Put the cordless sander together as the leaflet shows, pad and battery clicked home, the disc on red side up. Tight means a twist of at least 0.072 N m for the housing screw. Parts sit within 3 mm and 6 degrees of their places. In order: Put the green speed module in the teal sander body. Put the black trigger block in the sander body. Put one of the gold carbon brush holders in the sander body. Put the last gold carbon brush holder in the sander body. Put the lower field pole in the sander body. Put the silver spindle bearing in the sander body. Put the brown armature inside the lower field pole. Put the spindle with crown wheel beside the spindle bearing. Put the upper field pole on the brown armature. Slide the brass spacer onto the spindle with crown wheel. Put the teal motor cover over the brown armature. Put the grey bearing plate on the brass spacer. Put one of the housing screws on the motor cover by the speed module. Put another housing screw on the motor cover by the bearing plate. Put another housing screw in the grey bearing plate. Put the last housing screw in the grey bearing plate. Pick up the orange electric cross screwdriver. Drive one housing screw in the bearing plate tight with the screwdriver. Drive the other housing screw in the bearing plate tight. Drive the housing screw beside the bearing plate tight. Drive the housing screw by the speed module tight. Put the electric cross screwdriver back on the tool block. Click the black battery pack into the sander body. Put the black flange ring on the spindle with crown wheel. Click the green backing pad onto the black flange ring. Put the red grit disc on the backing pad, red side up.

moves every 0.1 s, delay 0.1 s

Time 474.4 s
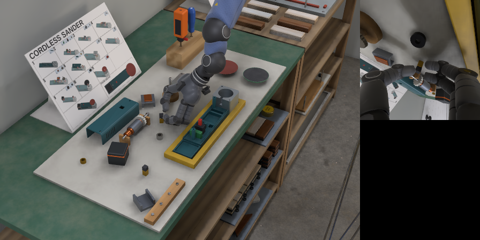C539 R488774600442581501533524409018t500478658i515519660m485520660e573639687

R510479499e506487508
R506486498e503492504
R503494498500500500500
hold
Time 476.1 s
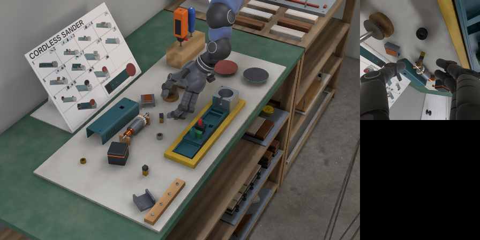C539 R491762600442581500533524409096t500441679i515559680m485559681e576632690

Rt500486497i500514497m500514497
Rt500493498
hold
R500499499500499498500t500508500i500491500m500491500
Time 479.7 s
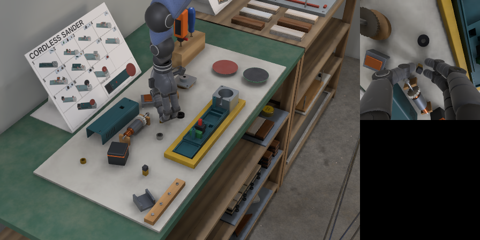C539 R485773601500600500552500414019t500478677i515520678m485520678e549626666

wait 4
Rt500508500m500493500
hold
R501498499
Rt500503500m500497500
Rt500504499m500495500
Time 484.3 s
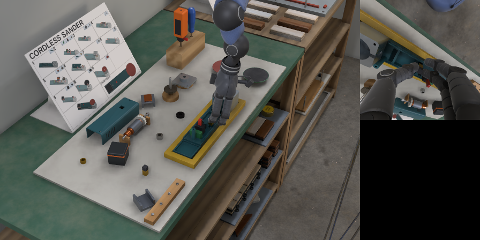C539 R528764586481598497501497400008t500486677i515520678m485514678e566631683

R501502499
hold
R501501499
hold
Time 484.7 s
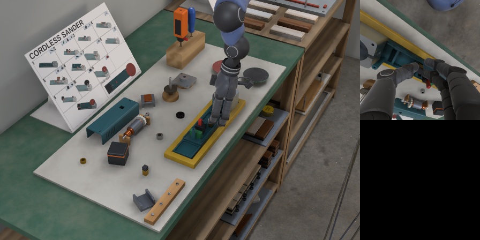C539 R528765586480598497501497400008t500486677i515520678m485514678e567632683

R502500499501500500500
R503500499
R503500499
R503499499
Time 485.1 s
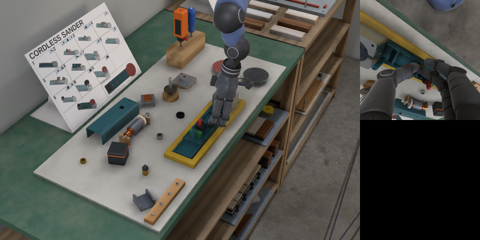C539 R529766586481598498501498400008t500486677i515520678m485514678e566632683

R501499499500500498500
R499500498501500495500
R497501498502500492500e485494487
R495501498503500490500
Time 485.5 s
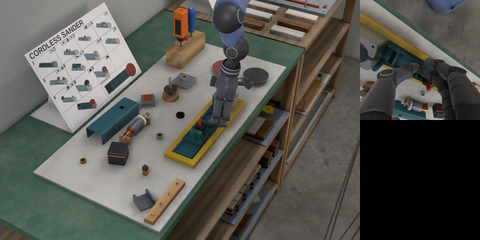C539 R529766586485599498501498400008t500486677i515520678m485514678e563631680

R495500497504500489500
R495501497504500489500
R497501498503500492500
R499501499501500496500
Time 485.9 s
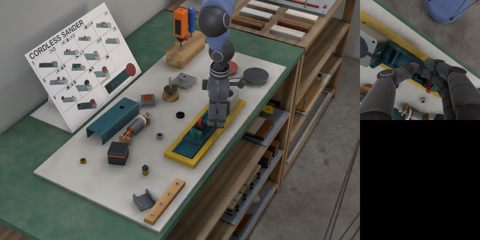C539 R527767585498600502501502400008t500486677i515520678m485514678e556630674

R501501499
R501501499
R501501499
hold
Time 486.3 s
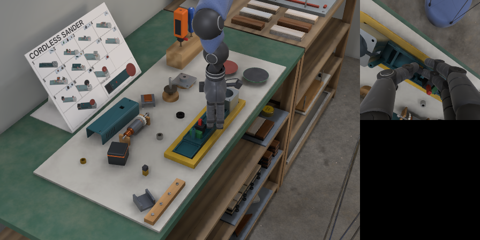C539 R527768585502600503501503400008t500486677i515520678m485514678e555630672

hold
hold
hold
Rt500490500m500507500
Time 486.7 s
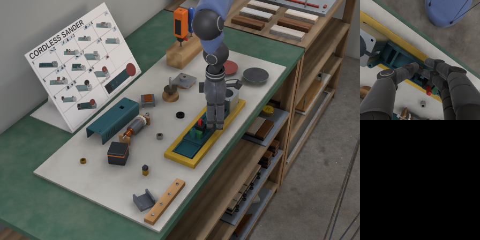C539 R527769585502600503501503400008t500486677i515520678m485514678e555630672

Rt500484499m500510500
Rt500483499m500513500
Rt500495500m500505501
Rt500505500m500500501
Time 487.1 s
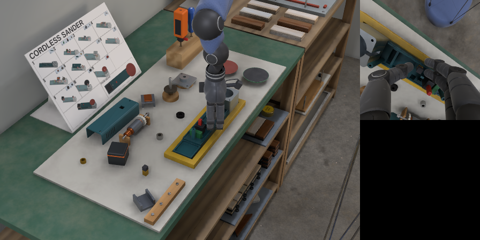C539 R527768585502600503501503400028t500470676i515520678m485523677e555630672

Rt500509501m500493502
Rm500489501
Rt500504500m500487500
Rt500502500m500488498
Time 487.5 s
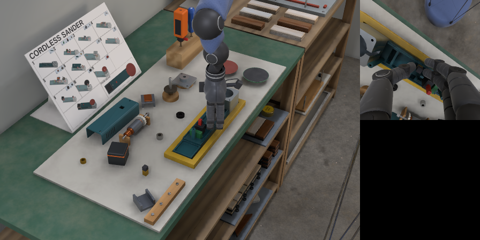C539 R527768585502600503501503400017t500479677i515520678m485516679e555630672

Rm500499499
Rm500506498
Rm500511498
Rm500511498
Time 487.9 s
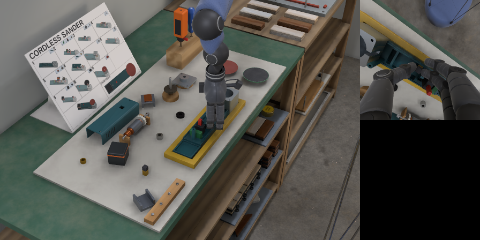C539 R527769585502600503501503400015t500480677i515520678m485515677e555630672

Rm500505500
Rt500498500m500501501
Rm500499502
Rm500498501
Rm500498502
Rm500497501
Rm500497501
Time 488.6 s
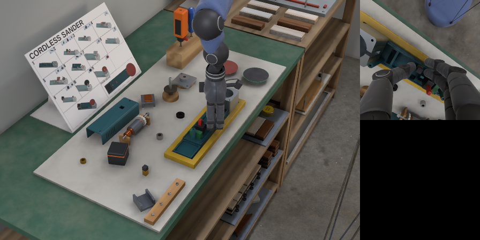C539 R527768585502600503501503400020t500478677i515520678m485521678e555630672

hold
Rm500499500
Rm500501499
Rm500503499
Rm500505499
Rm500506499
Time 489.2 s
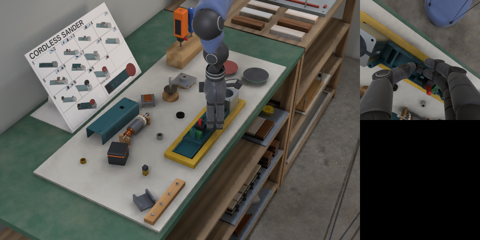C539 R527768585502600503501503400019t500478677i515520678m485520677e555630672

Rm500506500
R501498498m500503501
R501495499m500498502
R501492499m500495502
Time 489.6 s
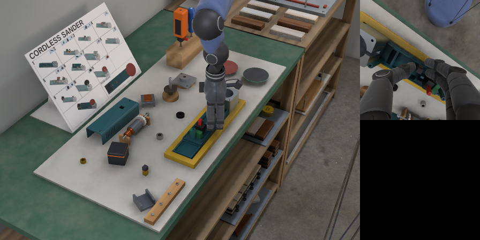C539 R527768585502600503501503400022t500478677i515520678m485525678e555630672

R500486499m500496500
R501483499
R501487499
R501494499
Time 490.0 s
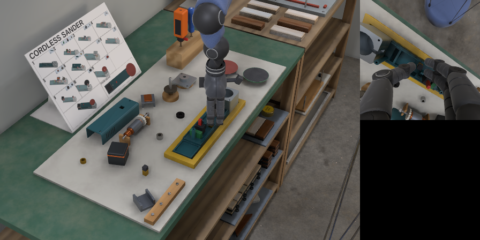C539 R527763585502600503501503400020t500478677i515520678m485521678e555627673

hold
hold
R499487497500499500500e499489500
R495475493500497500500
R483468483500490500500
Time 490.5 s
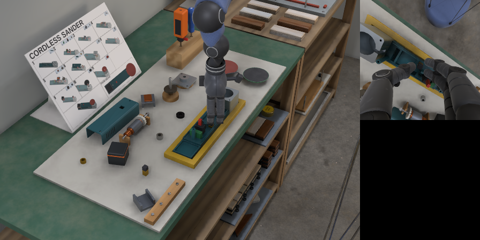C539 R526759585502600503502503400020t500478677i515520678m485521678e554623673

R472472473500483500500
R463480466500475500500
R460490465500471500500
R462497466499469500500
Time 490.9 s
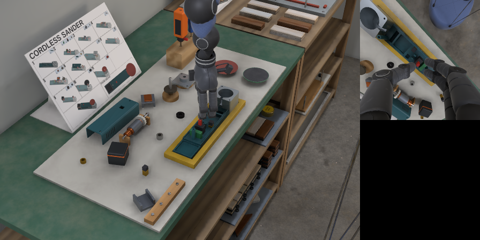C539 R516750576501600503524503403020t500478677i515520678m485521678e547618664

R463498467499467501500e476493465
R465498468499467501500e477491465
R465498468499467501500e479492465
R464498467499467501500
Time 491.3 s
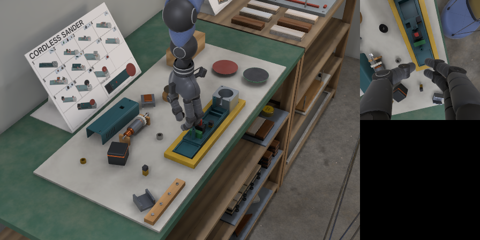C539 R498750561500600502570501428020t500478677i515520678m485521678e535614645

R463499467499468501500
R461503465499469500500
R462509466500471500500
R467522470500477501500e482511456
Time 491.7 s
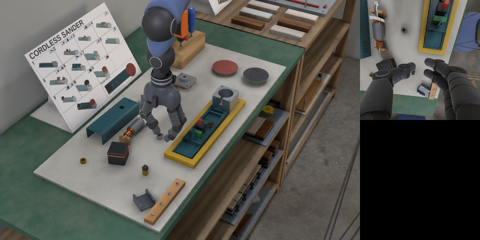C539 R485750549500600500592500461020t500478677i515520678m485521678e528613633

R475533477500484501500e487520462
R487534487500492501500e494522477
R495524495499497501500
R501513500
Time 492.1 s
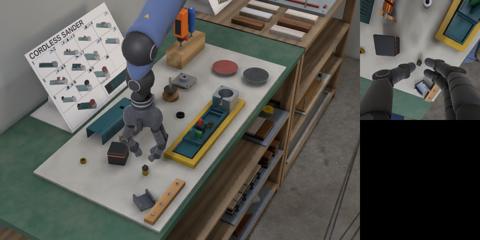C539 R473762539501600500599499485020t500478677i515520678m485521678e523618617

R502504500500500501500
hold
hold
R501504499
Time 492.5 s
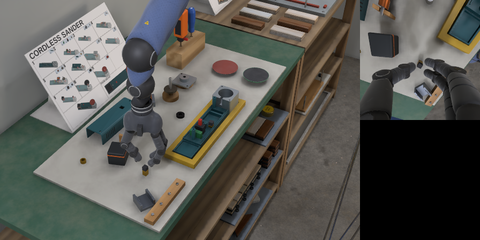C539 R473766539500600500599500486020t500478677i515520678m485521678e523621616

R501508499
R501511499
R501510499
R501508499
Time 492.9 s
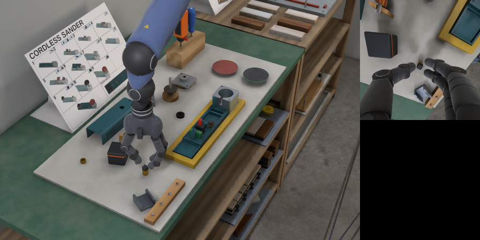C539 R473769539500600500599500486020t500478677i515520678m485521678e522623616

R501506499
R501504499
R501503499
hold
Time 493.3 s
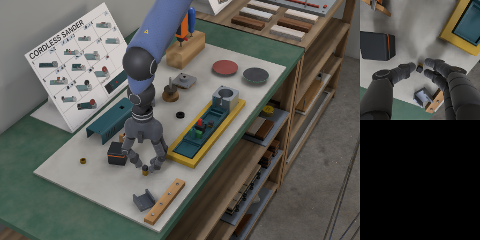C539 R473772539500600500599500486020t500478677i515520678m485521678e523626615

hold
hold
Rt500508500m500492500
hold
hold
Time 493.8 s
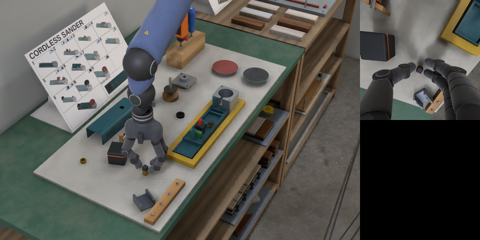C539 R473773539500600500599500486018t500479677i515520678m485519678e523626615

hold
Rt500504499m500495499
Rt500505498m500493498
Rt500506498m500491498
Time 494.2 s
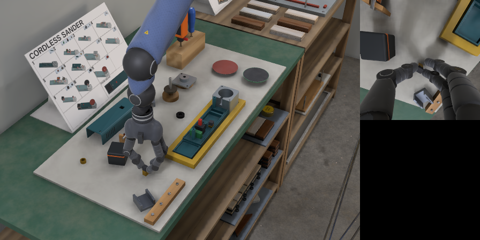C539 R473773539500600500599500486010t500485677i515520678m485515679e523626615

Rt500506498m500490497
Rt500507497m500489496
Rm500488495
hold
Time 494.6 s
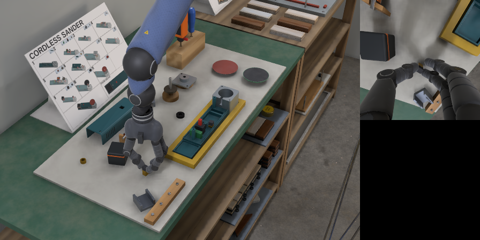C539 R473773539500600500599500486009t500486677i515520678m485514679e523626615

hold
R501498499
R501496499
R501493499
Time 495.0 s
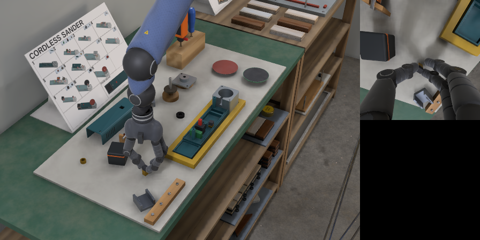C539 R473773539500600500599500486008t500486677i515520678m485513679e523626615

R501491499
hold
hold
hold
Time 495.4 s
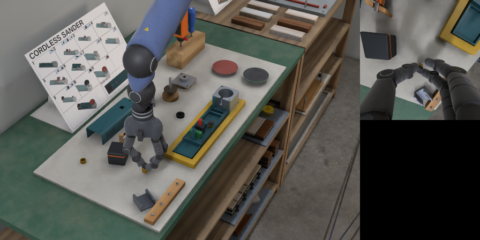C539 R473770539500600500599500486008t500486677i515520678m485513679e523624616

hold
R501486499
R503473501
R507459507499500500500
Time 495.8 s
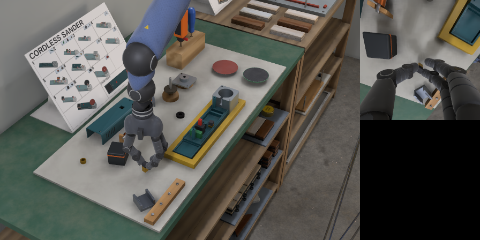C539 R473767539500600500599500486008t500486677i515520678m485513679e523623616

R514456515499499499500
R521461525497498499500e514471539
R529473534496497499500
R534487541495496498500
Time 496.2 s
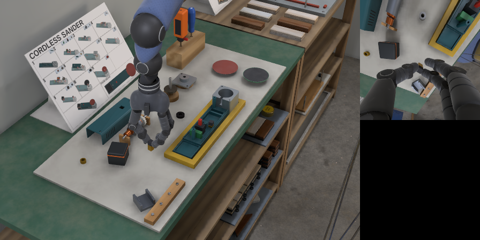C539 R480751547500600497599500488008t500486677i515520678m485513679e526612628

R535495543495496498500
R535499543494495498500
R535499543494495497500e534500554
R534499543494495497500e536498552
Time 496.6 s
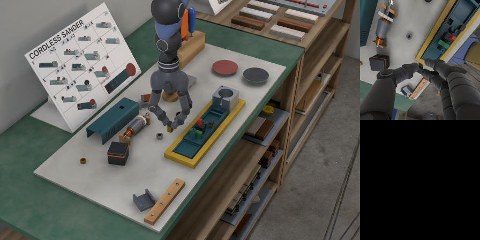C539 R494749565502599489600497494008t500486677i515520678m485513679e538609652

R535500543494496498500e539499550
R535503542494496498500
R534507541495496498500
R530518536496497498500
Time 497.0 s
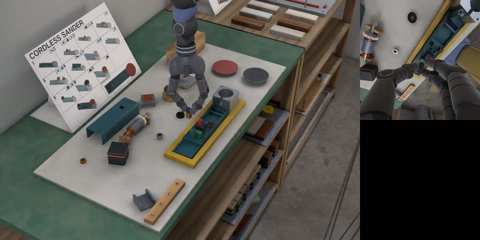C539 R508750583505598481600495501008t500486677i515520678m485513679e554608673

R524530528497498498500
R514531516e508518509
R506524506500499499500
R500511499
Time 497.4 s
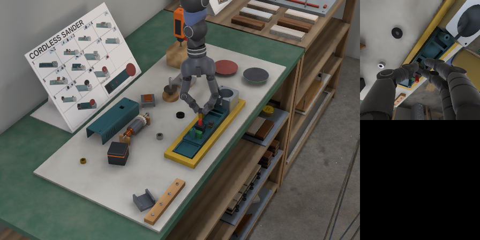C539 R516762593508597478600492504008t500486677i515520678m485513679e564615682

hold
hold
R502498500
hold
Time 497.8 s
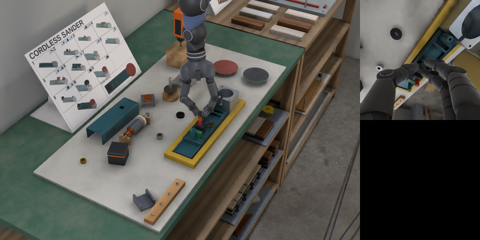C539 R516763593509597478600492504008t500486677i515520678m485513679e564616682

hold
R500500498
R500501498
R501501499
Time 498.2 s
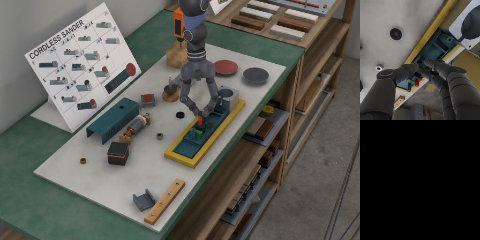C539 R516764593509597478600492504008t500486677i515520678m485513679e564616682

R501501500
R501501500
R501501499
R501501498
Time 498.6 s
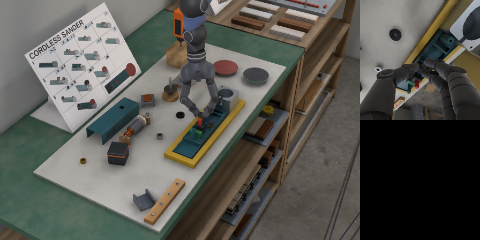C539 R516765594509597478600492504008t500486677i515520678m485513679e564617682

hold
R500500500
R500499501
R500499502
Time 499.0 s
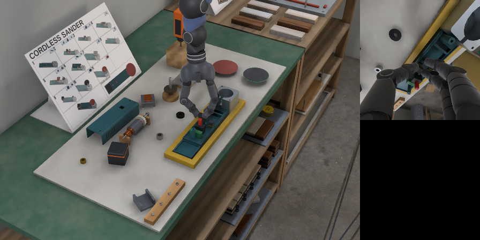C539 R516766594509597478600492504008t500486677i515520678m485513679e564617682

R500499501
R501500499502500501500
R502500497505500502500e497505497
R502500495508500503500e493511493
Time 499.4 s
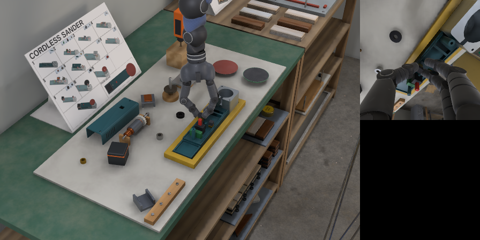C539 R516766594508598479600493504008t500486677i515520678m485513679e563617682

R502500494510500503500e489511489
R502501493511500503500
R502500493511500503500
R501500494509500502500
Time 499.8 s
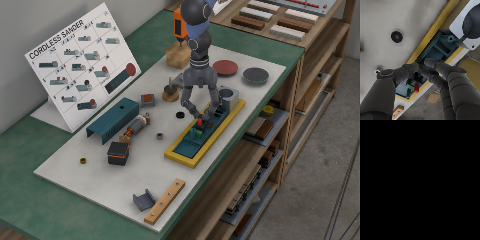C539 R516767593504600493600497503008t500486677i515520678m485513679e559620678

R501500496
hold
hold
hold
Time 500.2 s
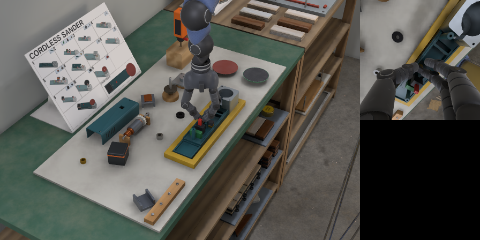C539 R516767592502600499600498503008t500486677i515520678m485513679e555620673

Rt500486499m500507500
Rt500484498m500511500
Rt500485498m500514500
Rt500496500m500506500
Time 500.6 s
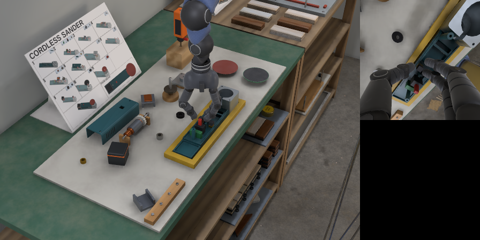C539 R516767592502600499600498503026t500472675i515520678m485520678e555620673

Rt500504501m500501501
Rt500507502m500497502
Rm500492502
Rm500490502
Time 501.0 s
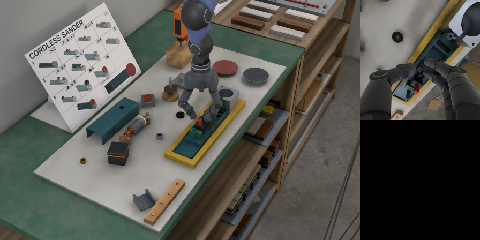C539 R516767592503600498600498503020t500476677i515520678m485518679e555620673

Rt500502500m500493500
Rm500501499
Rm500505498
hold
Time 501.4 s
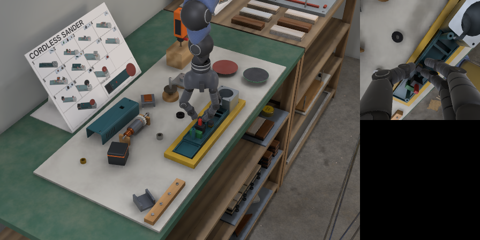C539 R516767592502600498600498503017t500478677i515520678m485514679e555620673

Rm500504499
hold
hold
R501497499
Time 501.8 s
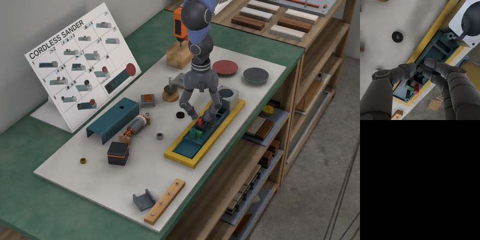C539 R516767592502600498600498503018t500478677i515520678m485518678e555620673

R501494499
R501490499
R501486498
R501488498
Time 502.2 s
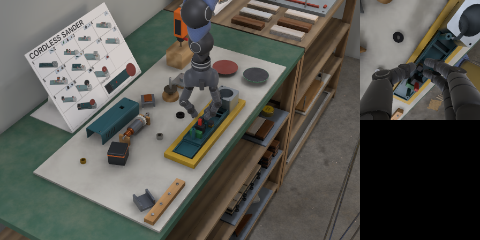C539 R517764592502600498600498503019t500478677i515520678m485518678e555618674

hold
hold
R500496499i500501500m500503500
R499486496500501500500t500491500i500509500m500511500
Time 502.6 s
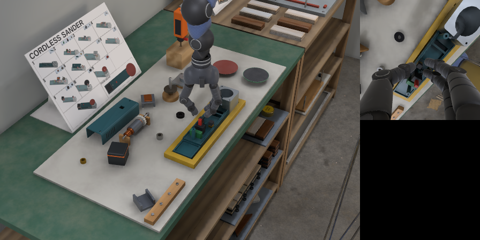C539 R517763592502600498600498503019t500478677i515520678m485518678e555617674

R496475490500505500500t500483500i500517500m500519500
R489472476500515500500t500483500i500517500m500517500
R483475462501525500500
R480484456501531500500m500505500e474501470
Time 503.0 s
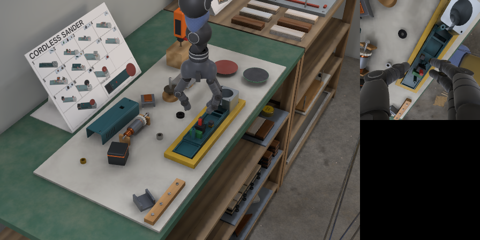C539 R512752584502600498599498483054t500461677i515537678m485537678e551614670

R480493456500533500500e475505470
R481498460500535500500
R483499463500535500500
R483498465500535500500
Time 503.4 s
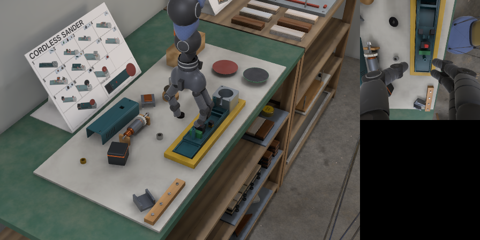C539 R505751569501600498583498444057t500459677i515539678m485539678e544616660

R485499466501534501500
R485499466501534501500e484513473
R484499465500535501500e485512473
R484499466500535500500e486513473
